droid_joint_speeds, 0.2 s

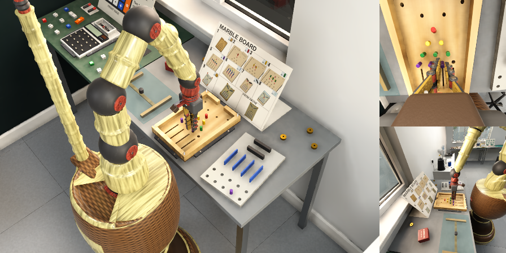R joints -9 2 42 115 0 22 13, 414 58 52, 0 0 -100, -7 -100 0, 9. Torso joints 160. Camera -386 -840 1499, 42 48 -77, 71 -70 -5

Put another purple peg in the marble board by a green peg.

[0.00, 0.04, 0.02, -0.02, 0.00, -0.04, 0.00, 1.00, 0.000]
